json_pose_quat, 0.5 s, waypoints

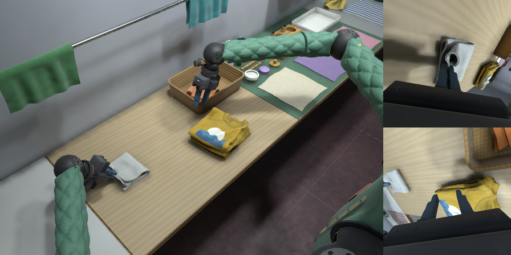R 817 -131 150, 0 34 -94, 0 -94 -34, 43. L 850 299 38, 0 -65 -76, 0 -76 65, 4. Base. Camera 144 620 1027, 48 -51 -71, -71 -70 2
{"right": {"position": [0.817, -0.131, 0.150], "rotation": [0.171, -0.985, 0.002, 0.000], "gripper": 0.043}, "left": {"position": [0.850, 0.299, 0.038], "rotation": [0.346, 0.938, 0.000, 0.001], "gripper": 0.004}, "base": [0.000, 0.000, 0.000]}

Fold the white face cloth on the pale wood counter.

{"right": {"rotation": [0.173, -0.985, 0.002, 0.000]}, "left": {"position": [0.850, 0.309, 0.027], "rotation": [0.368, 0.930, 0.001, 0.000], "gripper": 0.000}}
